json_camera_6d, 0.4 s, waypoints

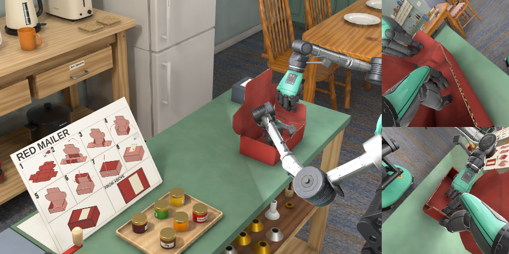R 375 -72 1855, 16 72 67, -57 62 -54, 0, tips 16 37 125, 23 52 126, 5 52 124, -13 51 123, -28 50 110. L 287 65 1812, -9 78 62, -58 46 -67, 20, tips 15 -29 124, 21 -64 125, 5 -64 125, -13 -65 121, -27 -67 109. Base. Camera 1805, 1 -86 -50
{"right": {"position": [0.375, -0.072, 1.855], "rotation": [0.809, 0.299, -0.506, -0.567, 0.624, -0.538], "gripper": 0.000, "thumb": [0.016, 0.037, 0.125], "index": [0.023, 0.052, 0.126], "middle": [0.005, 0.052, 0.124], "ring": [-0.013, 0.051, 0.123], "little": [-0.028, 0.050, 0.110]}, "left": {"position": [0.287, 0.065, 1.812], "rotation": [0.810, 0.417, -0.413, -0.580, 0.461, -0.672], "gripper": 0.020, "thumb": [0.015, -0.029, 0.124], "index": [0.021, -0.064, 0.125], "middle": [0.005, -0.064, 0.125], "ring": [-0.013, -0.065, 0.121], "little": [-0.027, -0.067, 0.109]}, "base": [0.000, 0.000, 0.000]}

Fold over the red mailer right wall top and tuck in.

{"right": {"position": [0.386, -0.081, 1.869], "rotation": [0.802, 0.306, -0.514, -0.591, 0.530, -0.607], "gripper": 0.010, "thumb": [0.016, 0.031, 0.124], "index": [0.022, 0.061, 0.125], "middle": [0.005, 0.060, 0.125], "ring": [-0.013, 0.059, 0.122], "little": [-0.028, 0.058, 0.110]}, "left": {"position": [0.287, 0.075, 1.817], "rotation": [0.811, 0.409, -0.418, -0.580, 0.466, -0.668], "gripper": 0.025, "thumb": [0.019, -0.025, 0.125], "index": [0.021, -0.065, 0.125], "middle": [0.005, -0.064, 0.125], "ring": [-0.013, -0.065, 0.121], "little": [-0.027, -0.067, 0.109]}, "base": [0.000, 0.000, 0.000]}
